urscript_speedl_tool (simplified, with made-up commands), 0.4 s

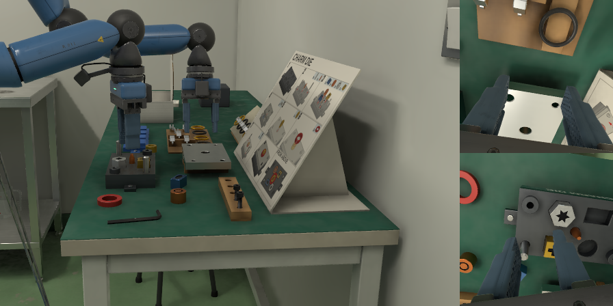R -200 266 1073, 1 100 0, -44 0 90, 37. L -65 289 1315, 3 98 -20, 99 0 14, 59. Base. Camera 361, 1 26 97, 100 -2 0

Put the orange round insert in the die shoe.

right: speedl(in_tool([-0.081, -0.196, -0.001, -0.01, 0.01, 0.46]), a=5)
right: rq_move(146)
left: speedl(in_tool([0.000, 0.000, 0.000, 0.00, 0.00, 0.00]), a=5)
left: rq_move(95)
set_base([0.000, 0.000, 0.000])
